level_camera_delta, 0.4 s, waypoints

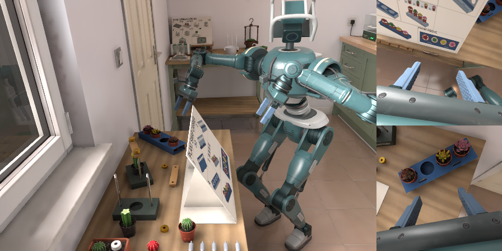R -75 565 1429, -44 87 -24, -49 -1 87, 75. L 259 470 1081, -50 86 2, 4 0 100, 75. Base. Camera 1475, -2 41 91, 100 6 0

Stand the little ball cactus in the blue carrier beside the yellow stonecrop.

R586490531500454500500 L500500500500500500500 B500500500
